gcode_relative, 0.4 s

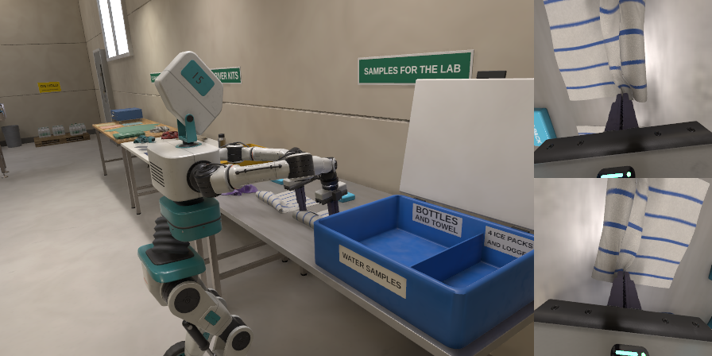R 545 -296 45, 13 0 -99, 99 1 13, 3. L 546 -70 46, 14 0 -99, -99 -1 -14, 2. Base. Camera -414 -1424 687, 48 83 -28, 85 -52 -7

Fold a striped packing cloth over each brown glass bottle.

T1 G91 G1 X0.9 Y0.2 Z-1.0 A0.0 B-0.5 C0.1 S0.0
T2 G91 G1 X0.9 Y-0.1 Z-1.1 A0.0 B0.0 C0.0 S0.0
